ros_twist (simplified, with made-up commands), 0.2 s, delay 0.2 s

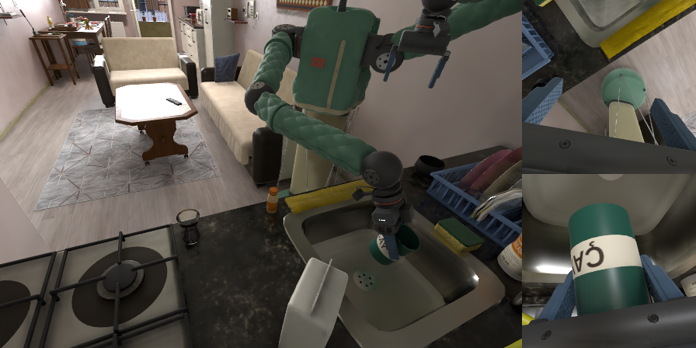R 895 386 997, 14 48 -87, -96 29 0, 72. L 563 309 1317, 0 0 -100, 0 -100 0, 110. Camera 1418 204 1486, -76 -30 -58, -40 92 5

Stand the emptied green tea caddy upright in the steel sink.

right_twist: {linear: {x: -0.030, y: 0.110, z: -0.191}, angular: {x: 0.54, y: -0.19, z: -0.05}}
right_gripper: {position: 0.062}
left_twist: {linear: {x: 0.000, y: 0.000, z: 0.000}, angular: {x: 0.00, y: 0.00, z: 0.00}}
left_gripper: {position: 0.110}
